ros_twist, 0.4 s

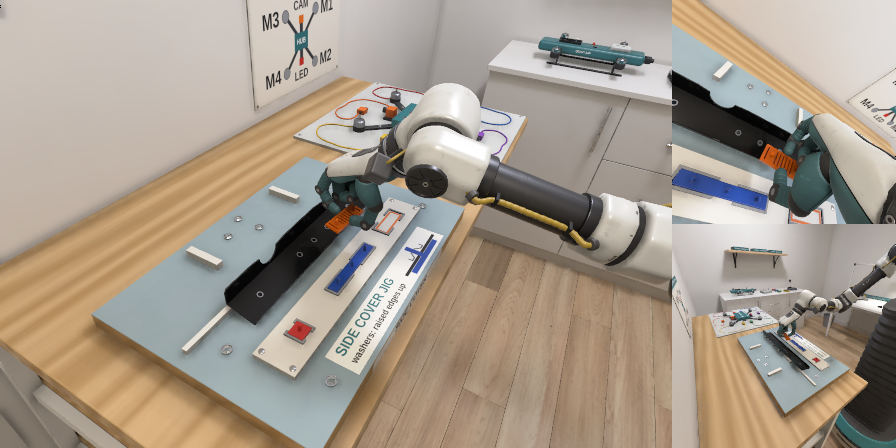R 498 -445 71, 8 -1 -100, 95 -30 8, 10, tips 18 29 107, 18 63 108, 7 45 62, -10 42 56, -22 41 51. Base. Camera 337 51 459, 26 -75 -61, -93 -36 4

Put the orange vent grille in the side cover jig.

twist: {linear: {x: -0.105, y: -0.149, z: -0.044}, angular: {x: -0.01, y: -0.04, z: 0.25}}
gripper: {position: 0.000}
thumb: {thumb_x: 0.000, thumb_y: 0.000, thumb_z: 0.000}
index: {index_x: 0.000, index_y: 0.000, index_z: 0.000}
middle: {middle_x: 0.000, middle_y: 0.000, middle_z: 0.000}
ring: {ring_x: 0.000, ring_y: 0.000, ring_z: 0.000}
little: {little_x: 0.000, little_y: 0.000, little_z: 0.000}
cmd_vel: {linear: {x: 0.000, y: 0.000}, angular: {z: 0.000}}
